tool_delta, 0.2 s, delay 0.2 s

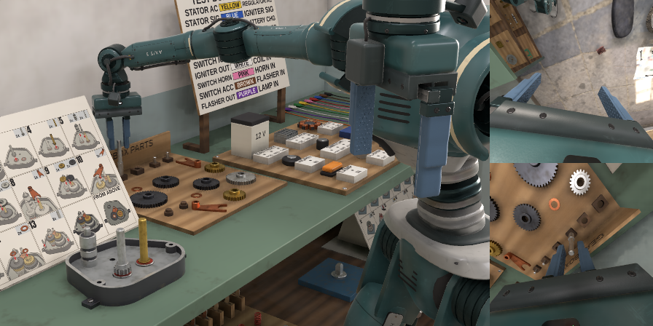R -305 530 1651, 0 100 0, -94 0 -34, 24. L 137 217 626, 0 100 0, 33 0 -95, 110. Base. Camera 635, 0 33 94, 100 0 0

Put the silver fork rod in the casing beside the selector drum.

R500500500500500500476 L500500500
